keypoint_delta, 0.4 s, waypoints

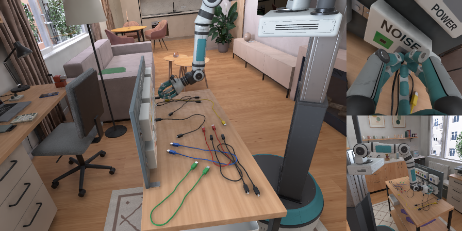R -121 504 1190, -91 40 -7, 5 28 96, 11, tips 0 -13 146, 13 -4 145, 8 11 145, -8 11 145, -14 -5 146. Base. Camera 1410, -4 48 87, 100 9 0

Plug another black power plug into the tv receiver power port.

R541467504499497486500505512t500493501i507498502m504506502r496506502l494499501 B500500500
